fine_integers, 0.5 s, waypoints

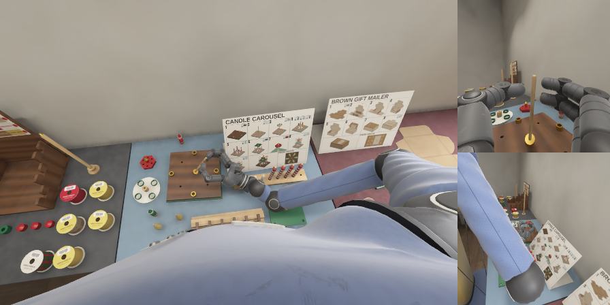R 504 47 190, 49 82 29, 87 -48 -11, 26, tips 0 -26 159, 15 22 160, -15 22 160. Base. Camera 120 -15 930, 48 -6 -88, -12 -99 0
50398,4672,18990,-13275,-6571,-16838,2562,0,-2614,15878,1517,2193,16000,-1517,2202,15984,0,0,0

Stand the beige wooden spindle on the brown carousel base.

50390,4663,18997,-13273,-6572,-16839,1215,0,-1836,15846,1517,1625,15988,-1517,1604,15975,1,1,0
